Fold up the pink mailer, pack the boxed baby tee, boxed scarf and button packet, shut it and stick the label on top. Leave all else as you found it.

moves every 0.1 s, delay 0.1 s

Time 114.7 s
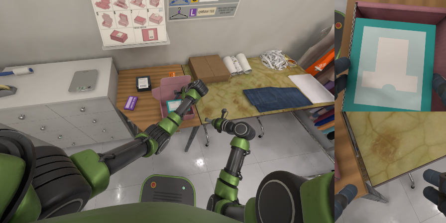C557 R575676347511576564599500483080t500451645i512547647m488548647e553660234 L517679378461591489483505598095t500556646i512445647m488444647e487633301

L498543506
L499537501
L499529499
L499522499
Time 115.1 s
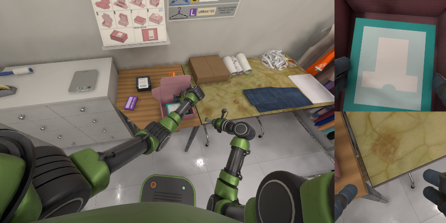C557 R575676347511577563599500483080t500451645i512547647m488548647e553660233 L517693380461591488483505598095t500556646i512445647m488444647e488631302

L499516499t500487501i500510500m500510500
L499510499t500496500i500503500m500503500
Lt500501500i500499500m500499500
Lt500503500i500498500m500498500
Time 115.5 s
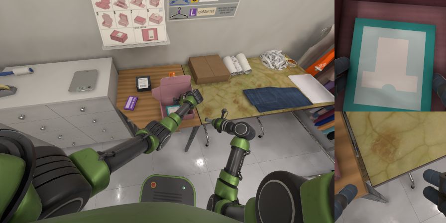C557 R575676347511576563599500483080t500451645i512547647m488548647e553660234 L517698381461591489483505598095t500556646i512444646m488444646e488631303

Lt500503500i500497500m500497500
L499501499499500500500t500505500i500496500m500496500
Lt500509500i500494500m500494500
Lt500510500
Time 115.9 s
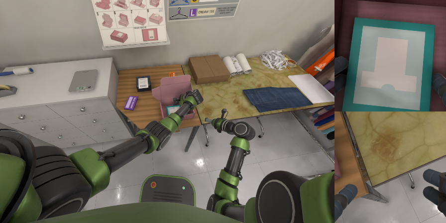C557 R575676348511576564599500483080t500451645i512547647m488548647e553660234 L517698381461591489483504598102t500559646i512440647m488440646e489631303

Lt500509499m500497500
Lt500506499
hold
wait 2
Lt500502500
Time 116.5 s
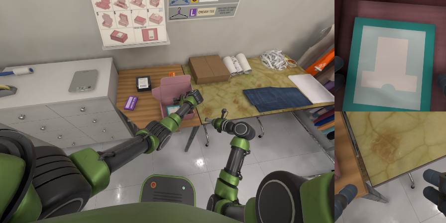C557 R575676348511576564599500483080t500451645i512547647m488548647e553660234 L517698381461591489483504598113t500567646i512436647m488437647e488631303

L498500499
L498492499m500499500
L499482498t500501499
L500467497t500501500i500501500m500499500
L500457494t500496501i500504501m500504501
L500449491t500490502i500507501m500507501
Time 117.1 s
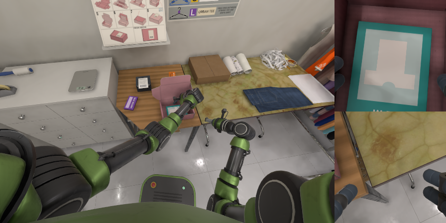C557 R575676347511577563599500483080t500451645i512547647m488548647e553660233 L517692380461591489483505598114t500568645i512437647m488437647e487633301

L496449489500499500500t500487503i500510502m500510502
L478462486502493499500t500484502i500513501m500513501
L455479482504485497500t500486501i500512501m500512501
L437493481505479496500t500507498i500496499m500496499
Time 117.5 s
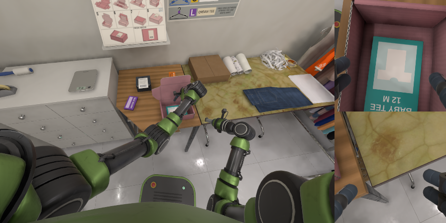C557 R575676347511576563599500483080t500451645i512547647m488548647e553660234 L514677377462592489479504598088t500553648i512448648m488448648e483638298

L431498483506477495500t500510497i500491498m500490498
L431501487506476495500
L433502491506476495500i500495499
L435503496506476495500
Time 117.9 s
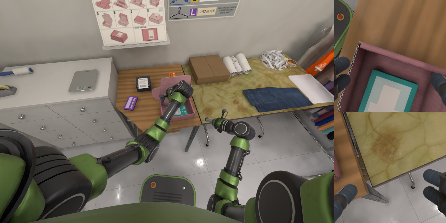C557 R575676347511576564599500483080t500451645i512547647m488548647e553660234 L492676371472595487455499589101t500560646i512442647m488442647e471646291

L436504501506476495500
L438506507506476495500
L439508511506477495500
L441509516506477495500
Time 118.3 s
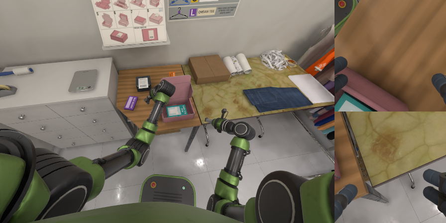C557 R575676348511576564599500483080t500451645i512547647m488548647e553660234 L471678372482597487432497573103t500560645i512441647m488440647e461649290

L443510521507477496500
L445511528507476496500
L446513532507477496500
L448514538507477495500
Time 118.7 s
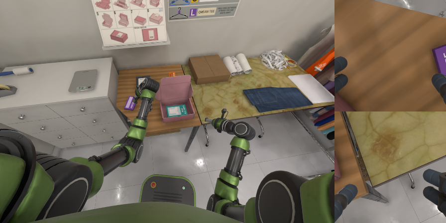C557 R575676348511576564599500483080t500451645i512547647m488548647e553660234 L452682380491599490414497551103t500560645i512441647m488440647e455648295

L449515541507477495500
L451516546507477495500
L455516545507478495500
L469511533505484497500
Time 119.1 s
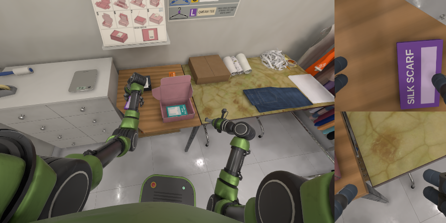C557 R575676347511576563599500483080t500451645i512547647m488548647e553660234 L436687394499600496404500527103t500560645i512441647m488440647e448640308

L484505517
hold
hold
L500499499501500500500
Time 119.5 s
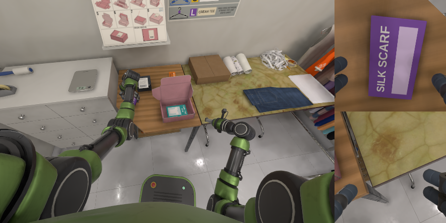C557 R575676347511576563599500483080t500451645i512547647m488548647e553660233 L430690401501600499401501516103t500560645i512441647m488440647e446636312

hold
L499505499t500495500i500505500m500505500
L496514498
L496521497t500495500i500505500m500505500
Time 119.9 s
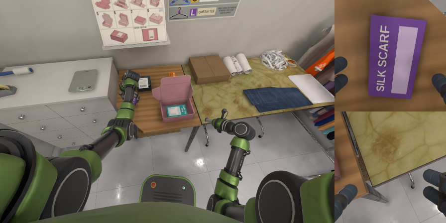C557 R575676347511576563599500483080t500451645i512547647m488548647e553660233 L430691401501600500401501516099t500558645i512443647m488442647e446636312

L497523497t500499500i500501500m500501500
L499520498t500495500i500504500m500504500
L499516499t500497500i500503500
L500511499t500494500i500505500m500505500
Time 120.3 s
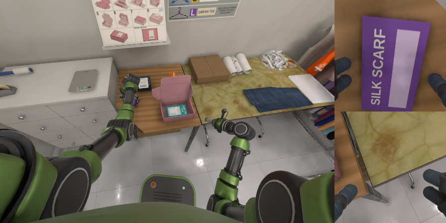C557 R575676347511576563599500483080t500451645i512547647m488548647e553660233 L429698400501600500401501516090t500554645i512447647m488446646e446637311

Lt500499500i500501500m500501500
Lt500501500
hold
Lt500491500i500509500m500509500
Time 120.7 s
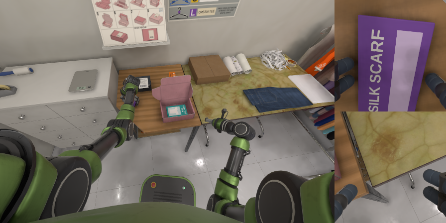C557 R575676347511576564599500483080t500451645i512547647m488548647e553660234 L428700401501600500401501516086t500552645i512449646m488449646e446637312

Lt500487500i500512500m500513500
Li500513500
Lt500487500i500512500m500512500
Lt500497500i500502500m500502500
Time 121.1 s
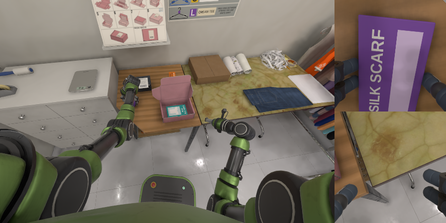C557 R575676348511576564599500483080t500451645i512547647m488548647e553660234 L428700401501600500401501516070t500544645i512457646m488457646e446637312

Lt500490500i500507500m500507500
Lt500483498i500511499m500512499
Lt500481498i500513499m500514499
Li500514499
Lt500482498i500515499m500515499
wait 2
L500495499
L500487499
L500474499
L502466497500502500500
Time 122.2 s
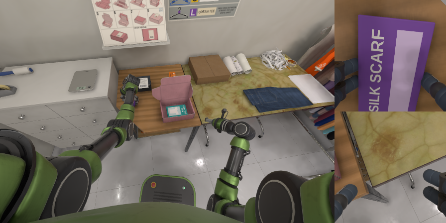C557 R575676347511577563599500483080t500451645i512547647m488548647e554660233 L429696400501600500401501516070t500544645i512457646m488457647e446637311

L510470489500508500500
L520479479500516500500
L527488472500521500500
L530490470500524500500
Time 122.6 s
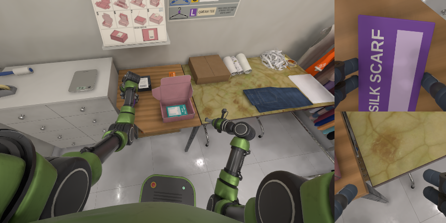C557 R575676347511576563599500483080t500451645i512547647m488548647e553660233 L432689397501600500404501527070t500544645i512457646m488457647e447640307

L531491469500524500500
L530490469500525500500
L530491469500524500500
L530491469499524500500
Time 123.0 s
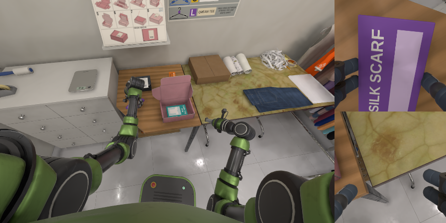C557 R575676347511576563599500483080t500451645i512547647m488548647e553660234 L444685386501600500417500556070t500544645i512457647m488457647e450650292

L531491469499524500500
L531491470500525500500
L531491470500525499500
L530491469500524499500
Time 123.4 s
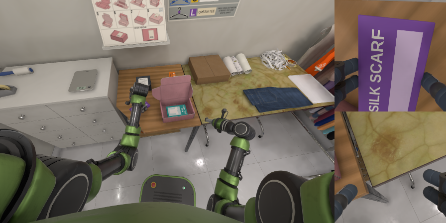C557 R575676347511576563599500483080t500451645i512547647m488548647e553660234 L453683377500600500433500575070t500544645i512457647m488457647e451653284

L530490469499524499500
L530490469500524500500
L531491470500524500500
L531491470500524500500
